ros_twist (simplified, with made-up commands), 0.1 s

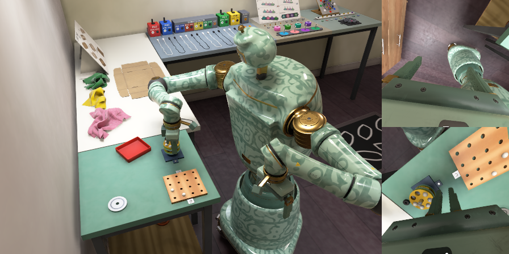R 441 -123 96, 0 -1 -100, 51 86 -1, 17. L 313 320 136, -9 0 -100, 0 -100 0, 110. Base. Camera 843 780 924, -38 -71 -59, -87 50 -4

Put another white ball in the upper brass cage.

right_twist: {linear: {x: 0.095, y: 0.157, z: -0.005}, angular: {x: 0.00, y: 0.01, z: 0.66}}
right_gripper: {position: 0.023}
left_twist: {linear: {x: 0.000, y: 0.000, z: 0.000}, angular: {x: 0.00, y: 0.00, z: 0.00}}
left_gripper: {position: 0.110}
cmd_vel: {linear: {x: 0.000, y: 0.000}, angular: {z: 0.00}}
